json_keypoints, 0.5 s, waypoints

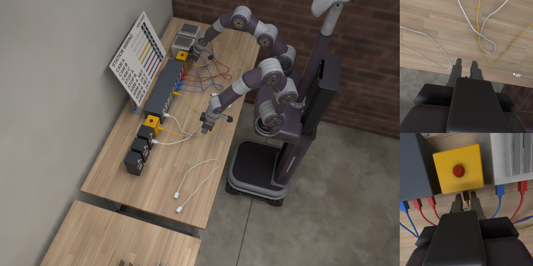R 595 -214 67, 38 -1 -93, -1 -100 1, 22. L 356 302 179, 23 0 -97, 1 -100 0, 24. Base. Camera 131 1145 1551, 15 -50 -85, -96 -29 0
{"right": {"points": [549.5, -212.8, 178.4, 595.1, -193.4, 67.2, 594.8, -235.1, 67.6]}, "left": {"points": [328.2, 301.2, 296.0, 355.8, 279.9, 179.1, 355.3, 323.7, 179.2]}, "base": [0.0, 0.0, 0.000]}

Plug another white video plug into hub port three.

{"right": {"points": [494.2, -235.3, 231.9, 534.8, -214.7, 118.9, 534.8, -256.5, 119.0]}, "left": {"points": [332.9, 215.5, 275.8, 365.9, 194.7, 159.7, 360.4, 244.1, 159.9]}, "base": [-0.1, 0.0, 0.000]}
